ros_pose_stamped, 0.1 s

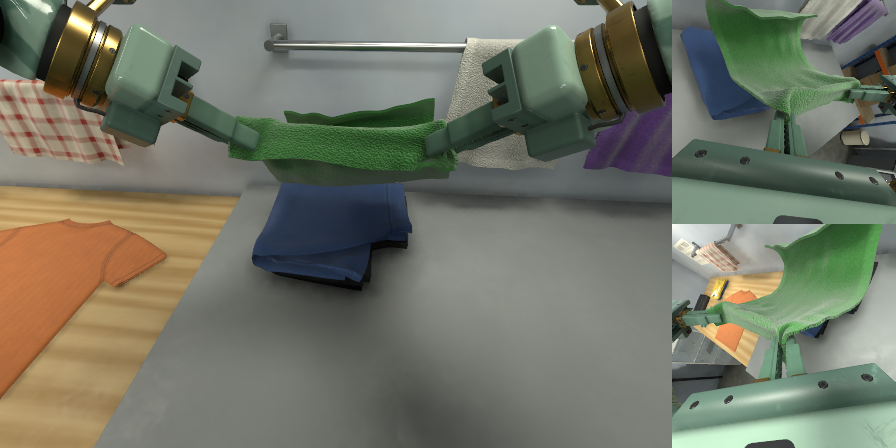R 518 -74 1123, 44 64 -62, 54 -75 -39, 8. L 519 133 1122, 44 -64 -63, -54 -75 39, 3. Base. Head 5 38. Camera 210 7 1256, 79 7 -62, 9 -100 0
right_pose: {position: {x: 0.5183, y: -0.0737, z: 1.1234}, orientation: {x: -0.879, y: -0.200, z: -0.319, w: 0.294}}
right_gripper: {position: 0.0076}
left_pose: {position: {x: 0.5190, y: 0.1335, z: 1.1216}, orientation: {x: 0.879, y: -0.203, z: 0.318, w: 0.293}}
left_gripper: {position: 0.0032}
base: {forward: 0.0000, left: 0.0000, turn_left: 0.000}
head: {pan: 0.088, tilt: 0.662}

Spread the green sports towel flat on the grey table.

right_pose: {position: {x: 0.4949, y: -0.0738, z: 1.1450}, orientation: {x: -0.886, y: -0.194, z: -0.299, w: 0.296}}
right_gripper: {position: 0.0052}
left_pose: {position: {x: 0.4954, y: 0.1334, z: 1.1433}, orientation: {x: 0.886, y: -0.196, z: 0.297, w: 0.297}}
left_gripper: {position: 0.0000}
head: {pan: 0.089, tilt: 0.663}
